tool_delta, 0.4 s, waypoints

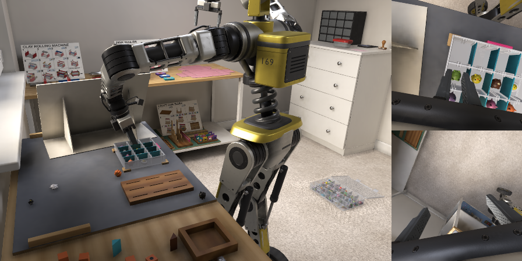R 58 129 1805, -10 99 11, 94 13 -31, 110. L -233 508 1145, 28 95 13, 42 0 -91, 20. Base. Camera 551, 0 37 93, 100 -1 0

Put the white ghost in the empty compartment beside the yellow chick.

R500500500 L500500500500500500497 B500500500
